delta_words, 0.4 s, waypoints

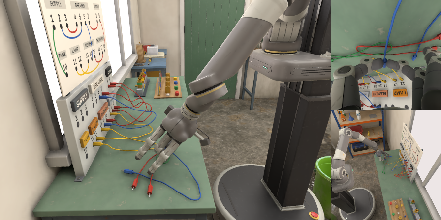R -24 425 619, -47 85 24, -55 -7 -83, 5, tips 0 -17 159, 30 96 176, 0 11 161, -30 90 178. Camera 479, -2 41 91, 100 4 0

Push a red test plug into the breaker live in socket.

R right 53 down 10 away 36 cw 28 close 5t500521485i500499501m500470477r500504498
